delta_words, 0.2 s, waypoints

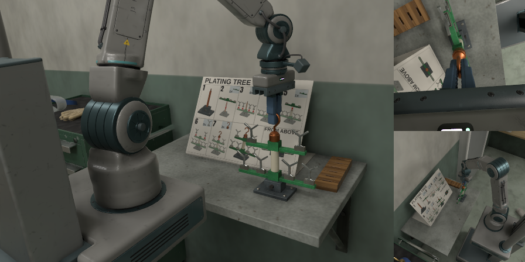R 180 263 838, -1 100 0, -78 0 -62, 6. Base. Camera 477, -3 32 95, 100 8 0

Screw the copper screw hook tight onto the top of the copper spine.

R right 1 up 1 near 1 tipaway 0 close 6 B500500500
